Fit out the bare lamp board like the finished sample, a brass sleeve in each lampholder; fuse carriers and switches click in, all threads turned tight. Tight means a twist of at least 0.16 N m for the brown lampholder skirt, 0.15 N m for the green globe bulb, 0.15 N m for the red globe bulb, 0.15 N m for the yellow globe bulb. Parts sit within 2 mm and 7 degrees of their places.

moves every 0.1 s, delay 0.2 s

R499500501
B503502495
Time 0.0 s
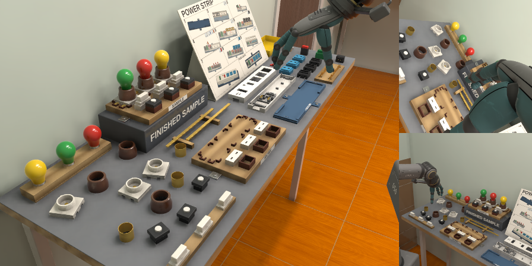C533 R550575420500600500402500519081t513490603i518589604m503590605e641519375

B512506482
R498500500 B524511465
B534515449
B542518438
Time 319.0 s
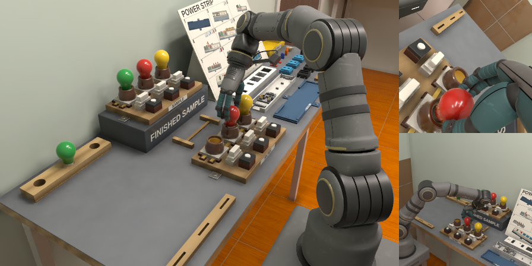C533 R520623460500600500442500419038t513514604i520565605m505564605e559561411

R500500500500502500500
R500501499500518500500
R500501499500537500500
R500501499500553500500
R500502500500561500500t501515498
R500502500500563500500t502517497m500493498
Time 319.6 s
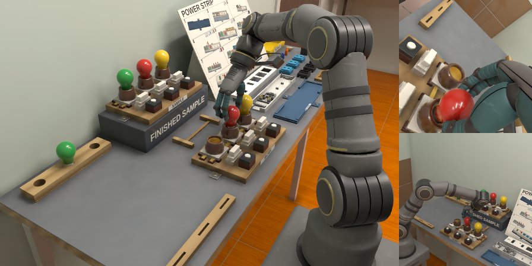C533 R520623459500600500425500434038t512513604i520564605m505563605e560559408

R500502500500564500500t503519497i499492499
R500502500500565501500
R500502500500564501500
R500502500500562501500t504518497
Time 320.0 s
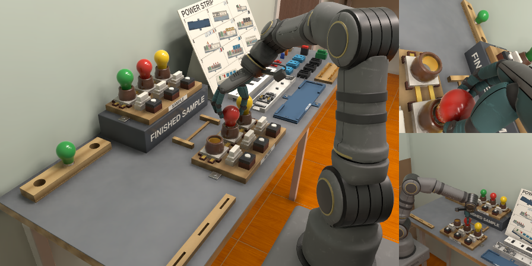C533 R520623460501600500400501496038t511513604i520563605m505563605e563552394

R500502500500558500500
R500502500500554500500
R499502500501549500500
R499501500501546500500
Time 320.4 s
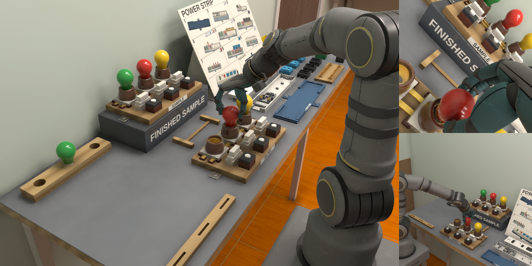C533 R520623460500600499420501560038t512514604i520564606m505564605e565549378

R498501500501545500500
R498502500500545500500
R498502500500546500500e483501494
R499502500500548500500
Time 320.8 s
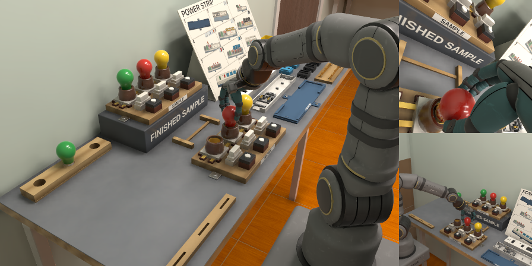C533 R520623459500600500460500592038t512514604i520564606m505564605e564549371

R499502501500552499500
R499503501500556499500
R499502501501561499500
R499501502502563500500
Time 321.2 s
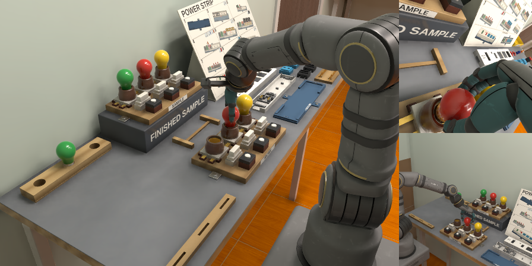C533 R520623459500600498512502599038t512514604i520565606m505564605e560549370

R499501502502565499500t504516497i498490498m500491499
R500501502501565499500
R500502501500564498500
R500502501500557498500
